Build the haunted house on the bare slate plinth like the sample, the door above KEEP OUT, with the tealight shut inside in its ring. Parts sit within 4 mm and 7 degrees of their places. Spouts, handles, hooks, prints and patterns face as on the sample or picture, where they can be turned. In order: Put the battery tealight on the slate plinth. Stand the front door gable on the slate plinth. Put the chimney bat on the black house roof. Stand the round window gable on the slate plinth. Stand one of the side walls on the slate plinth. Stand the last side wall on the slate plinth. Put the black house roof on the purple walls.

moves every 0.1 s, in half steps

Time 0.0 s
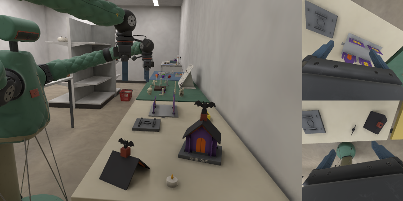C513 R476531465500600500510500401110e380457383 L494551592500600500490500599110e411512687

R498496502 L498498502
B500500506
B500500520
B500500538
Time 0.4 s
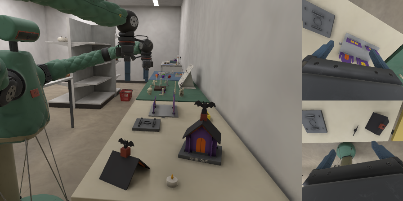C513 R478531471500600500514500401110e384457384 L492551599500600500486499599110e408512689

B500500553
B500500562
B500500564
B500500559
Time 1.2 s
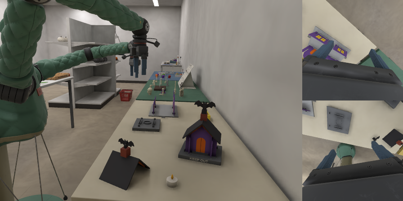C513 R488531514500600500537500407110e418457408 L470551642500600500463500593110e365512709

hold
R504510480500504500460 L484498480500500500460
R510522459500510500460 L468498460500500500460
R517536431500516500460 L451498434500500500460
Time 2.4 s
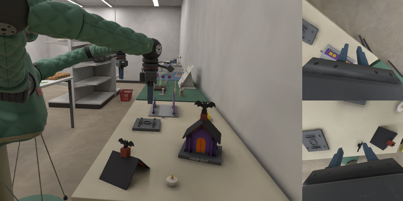C513 R502558469500600500503500400060e412479383 L450552613500600501463500593026e367508707

R526552402500522498500
R529554400498524500500
R528552402498522500500
R528552402498522500500
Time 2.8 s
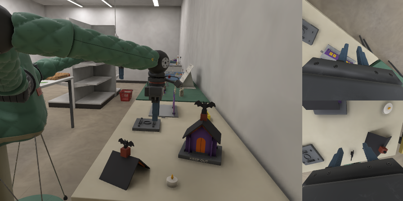C513 R508569448499600501487501401060e408491374 L450552612500600500463500593026e367508707

R526554404498522498500
R526552406498522498500
R526554402500522500500e501538486
R526556402500522500500
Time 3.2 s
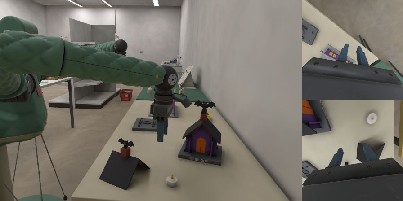C513 R514580431500600501474501404060e405501368 L450552612500600500463500593026e367508707

R526556406498522500500
R526556408498522498500
R526556410498522498500
R518550425498518500500e514530497
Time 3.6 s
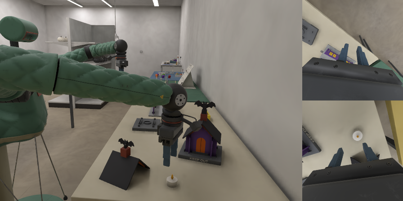C513 R520594410500600501457500410060e404509365 L450552612500600500463500593026e367509707

R512540447498514500500e518522502
R505520476e516514504
hold
R496494502
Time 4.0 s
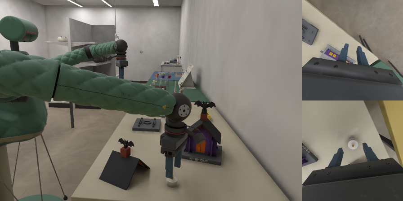C513 R522599405500600500453500412060e405511365 L450552612500600500463500593026e367509707

hold
hold
R496496500
L496496500
L494494501
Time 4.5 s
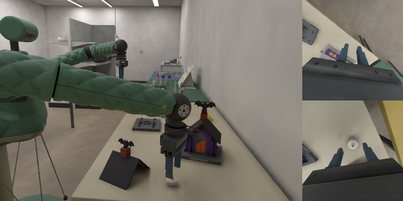C513 R522599405500600500453500412060e405511365 L450552612500600500463500593026e367508707

hold
hold
hold
hold
R494506501
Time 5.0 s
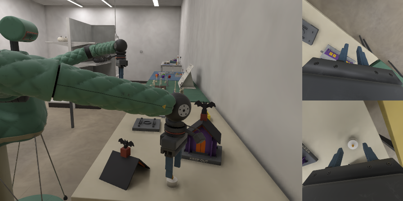C513 R522599405500600500453500412060e405511365 L450551612500600500463500593026e367508707

R492518501500502498500
R492532501
R494536499
R496534500
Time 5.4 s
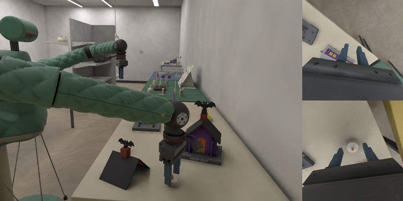C513 R521606405501600500452500412060e406514364 L450551612500600500463500593026e367508707

R496524502
R496512502
R494500501500500500500
hold
